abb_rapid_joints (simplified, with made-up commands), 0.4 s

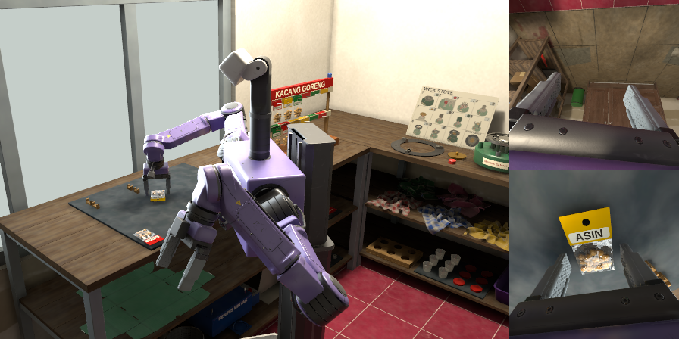R joints 52 112 115 123 58 93 -97, 330 -516 793, -2 -17 -98, 100 -8 0, 74. L joints 154 106 72 132 -33 -150 104, 356 444 1031, 47 17 -87, -34 94 0, 94. Torso joints 612. Base. Camera 426 1337 1621, -24 -90 -37, -97 26 1
T_ROB_R: MoveAbsJ [52.4,111.7,114.9,122.7,58.2,92.6,-97.4], v10, fine, tool0;
T_ROB_R: g_MoveTo 74.0;
T_ROB_L: MoveAbsJ [154.3,106.2,72.5,132.2,-33.2,-149.8,104.1], v10, fine, tool0;
T_ROB_L: g_MoveTo 94.0;
Set_torso [612.0];
Set_base [0.0,0.0,0.0];

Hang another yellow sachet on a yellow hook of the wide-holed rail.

T_ROB_R: MoveAbsJ [52.4,111.2,113.7,122.5,57.8,91.4,-96.5], v20, fine, tool0;
T_ROB_R: g_MoveTo 48.0;
